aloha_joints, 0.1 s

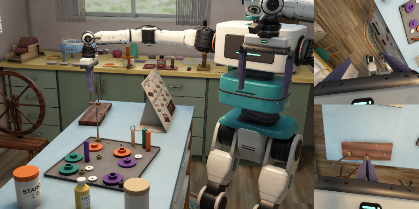R joints 106 95 -107 50 -91 88 -158, 243 -776 896, 0 0 -100, 92 40 0, 5. L joints 123 39 -97 102 -62 98 -116, 410 161 1101, 0 0 -100, 0 -100 0, 128. Torso joints 347. Base. Camera 1489 536 1419, -77 -55 -32, -59 81 1
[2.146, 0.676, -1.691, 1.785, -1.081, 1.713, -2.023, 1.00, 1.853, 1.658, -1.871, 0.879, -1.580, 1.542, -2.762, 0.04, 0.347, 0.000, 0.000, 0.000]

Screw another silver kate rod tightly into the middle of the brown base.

[2.146, 0.676, -1.691, 1.785, -1.081, 1.713, -2.023, 1.00, 1.853, 1.660, -1.870, 0.878, -1.580, 1.542, -2.769, 0.00, 0.347, 0.000, 0.000, 0.000]
